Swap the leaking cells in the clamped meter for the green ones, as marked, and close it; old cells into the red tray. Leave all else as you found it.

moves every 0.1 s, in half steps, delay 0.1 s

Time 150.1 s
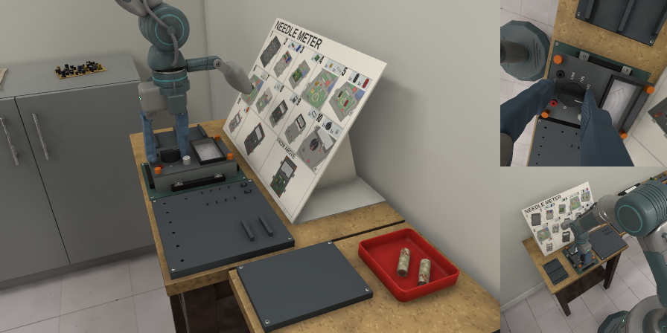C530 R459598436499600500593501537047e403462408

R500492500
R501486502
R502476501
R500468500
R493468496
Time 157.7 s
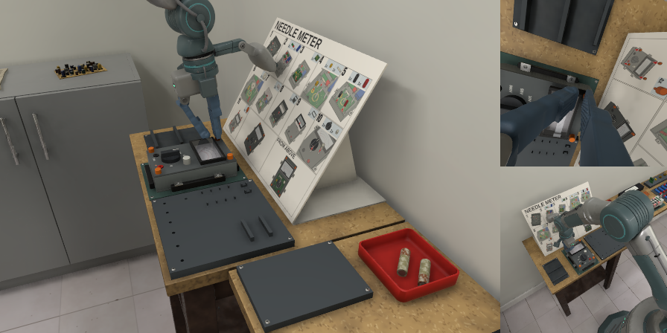C530 R476597454510599503593489536010e408471416

R498508499
R499486496
R505476480
R510476460
R514484438
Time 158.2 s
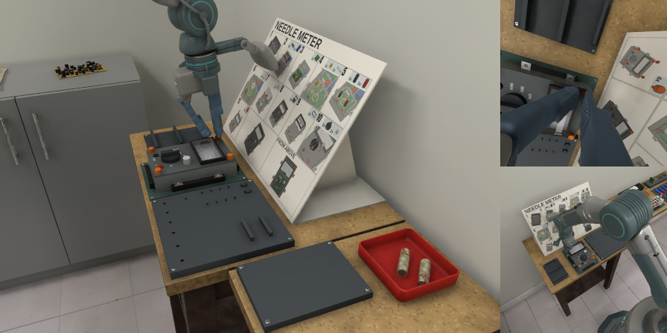C530 R477595452509600503593491536010e407469413

R519492428
R524498429
R521502436
R517506450
R510508462
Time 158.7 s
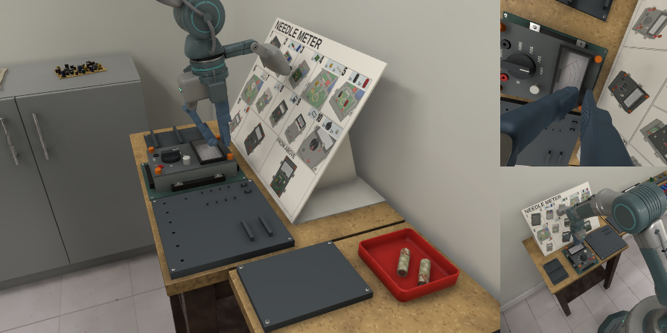C530 R482594436509600503593490536010e410468405

R504512478
R500516492
R498520501
R499522502
R498530501
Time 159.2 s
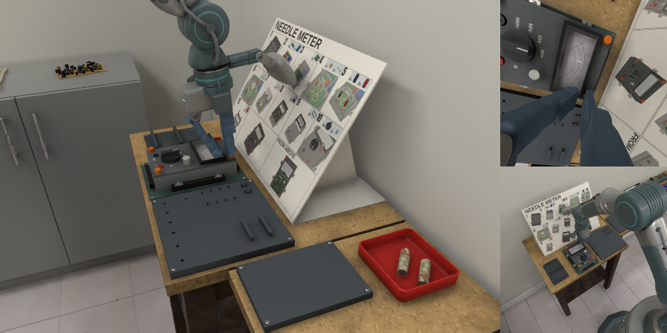C530 R484597432510599503593490536010e412469404

R499534502
hold
R499536502
hold
hold
R498508501
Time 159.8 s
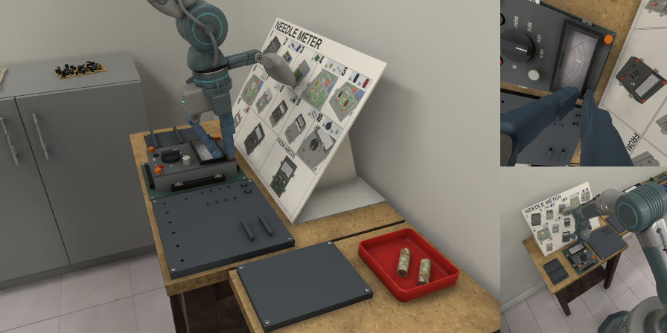C530 R484597432510599503593489536010e412469404

R498482501
R496462501
R492446500501500498519
R487432499
R488424501501500498500
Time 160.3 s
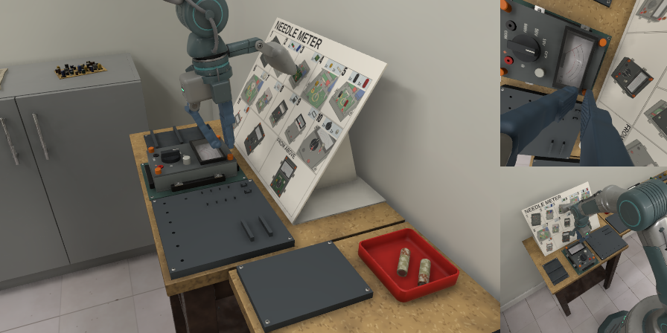C530 R483588432510599503593489536029e408464403

R485418506501500498500
R477418506
R469426509499500498500
R465440510
R462464513499500498500
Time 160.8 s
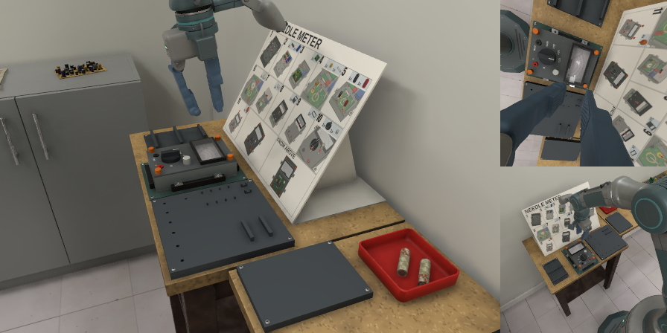C530 R477569434512599504593487536029e396454400

R466482512
R477494506
hold
hold
hold
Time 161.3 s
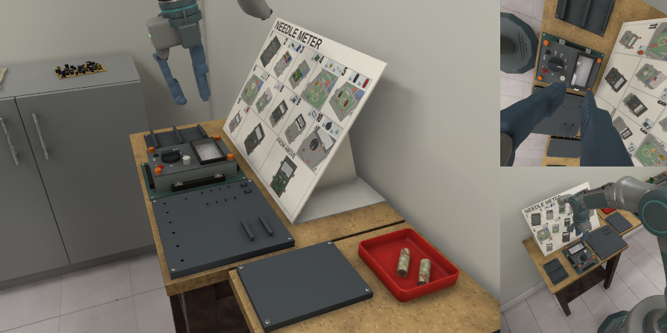C530 R473568435513599504593487536029e392452400

R496498499
hold
hold
hold
hold
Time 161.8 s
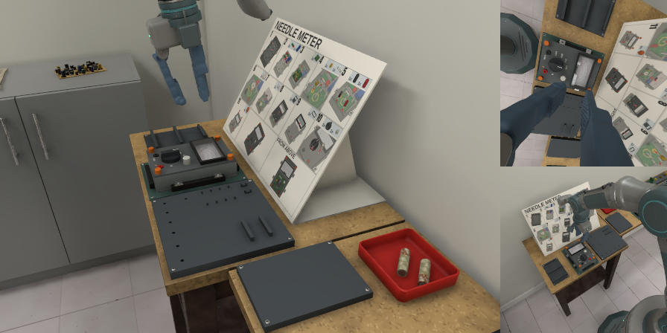C530 R473568435512599504593487536029e392452400

hold
hold
hold
hold
hold
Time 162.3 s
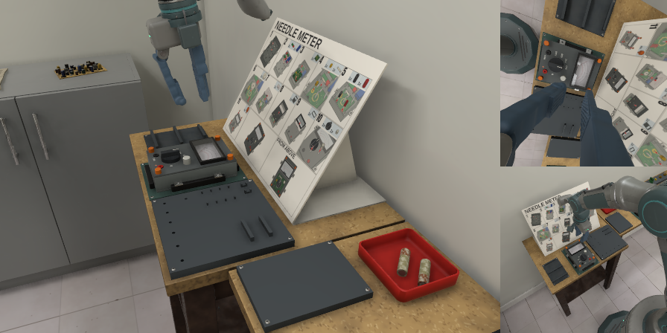C530 R473568435512599504593487536029e392452400

hold
hold
hold
R498498501502500499500
done
